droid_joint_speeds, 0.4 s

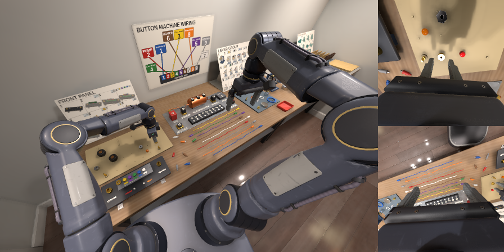R joints 25 2 19 82 -21 93 -8, 381 -367 355, 0 0 -100, 0 100 0, 110. L joints -1 61 33 75 -52 69 -40, 550 36 64, 0 0 -100, 100 3 0, 36. Torso joints 494. Base. Camera 47 -25 704, 62 -20 -76, -31 -95 0

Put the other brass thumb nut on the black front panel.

[0.00, 0.00, 0.00, 0.00, 0.00, 0.00, 0.00, 0.00, 0.00, 0.01, 0.00, -0.01, -0.01, 0.00, 0.02, 0.67, 0.000, 0.000, 0.000, 0.000]
